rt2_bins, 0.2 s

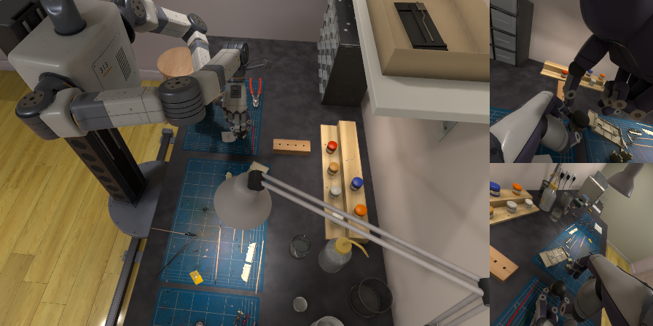R 485 66 160, 0 0 -100, 22 -98 0, 53, tips 15 13 124, 24 81 125, 6 81 125, -10 40 66, -22 39 60. L 485 70 91, 32 -78 -55, -93 -38 0, 14, tips 16 -27 124, 15 -66 125, 7 -45 63, -10 -43 56, -22 -42 51. Base. Camera 657 -608 958, -12 53 -84, 97 23 0

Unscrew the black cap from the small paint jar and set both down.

0 128 128 128 128 128 128 113 128 128 128 128 128 128 128 128 128 128 128 128 128 128 128 128 128 128 128 128 128 254 128 128 128 128 128 128 128 128 128 128 128 128 128 128 128 128 128 128
